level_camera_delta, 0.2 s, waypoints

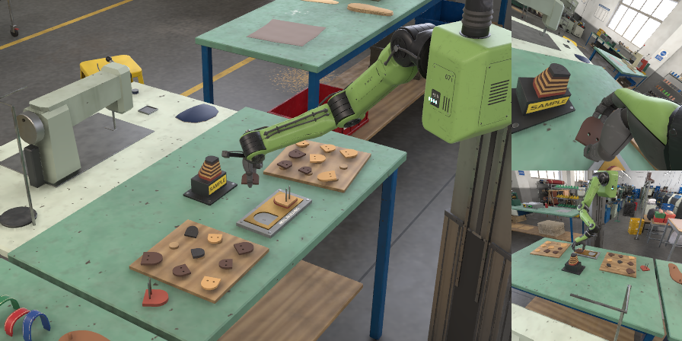R -26 1197 2064, -1 99 13, 6 -13 99, 50, tips 15 14 124, 24 79 125, 6 79 125, -10 42 56. Base. Camera 1283, 0 49 87, 100 1 0

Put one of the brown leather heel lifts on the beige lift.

R517473534511476506486t502533492i498483497m500484495r500499501 B500500500
